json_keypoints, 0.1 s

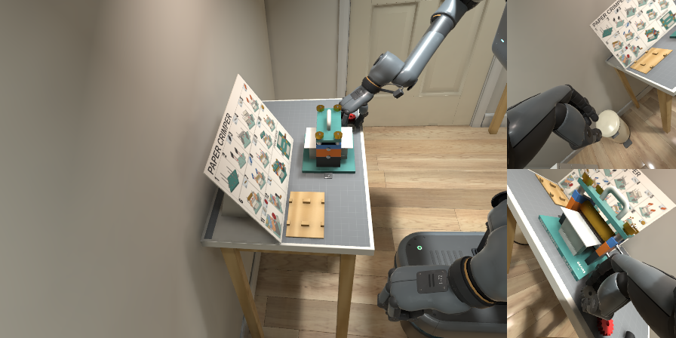R 437 -229 818, 5 -6 -100, 93 36 2, 22, tips 17 27 123, 25 65 124, 6 66 124, -14 43 56. L 419 486 999, -1 -1 -100, -99 16 0, 13, tips 17 -28 124, 24 -57 125, 6 -59 125, -13 -40 67. Base. Camera 564 774 1609, 17 -70 -69, -99 -10 -14
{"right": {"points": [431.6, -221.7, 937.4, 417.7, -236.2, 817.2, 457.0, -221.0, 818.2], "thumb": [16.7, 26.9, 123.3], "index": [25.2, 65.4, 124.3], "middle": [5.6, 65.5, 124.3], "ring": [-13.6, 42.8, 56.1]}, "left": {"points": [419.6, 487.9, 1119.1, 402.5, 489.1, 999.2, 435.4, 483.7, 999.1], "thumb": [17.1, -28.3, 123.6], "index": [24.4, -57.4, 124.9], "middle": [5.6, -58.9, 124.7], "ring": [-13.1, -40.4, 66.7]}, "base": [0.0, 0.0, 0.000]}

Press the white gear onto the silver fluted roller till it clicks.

{"right": {"points": [431.6, -222.0, 937.4, 424.6, -233.7, 817.4, 450.0, -224.0, 818.1], "thumb": [17.9, 41.7, 119.4], "index": [24.7, 59.0, 122.5], "middle": [5.6, 59.3, 122.4], "ring": [-13.4, 42.2, 56.6]}, "left": {"points": [419.6, 487.9, 1119.1, 407.0, 488.4, 999.2, 431.0, 484.5, 999.1], "thumb": [17.1, -33.3, 123.6], "index": [23.9, -51.9, 124.9], "middle": [5.6, -53.9, 124.7], "ring": [-13.0, -40.1, 66.7]}, "base": [0.1, 0.0, 0.000]}
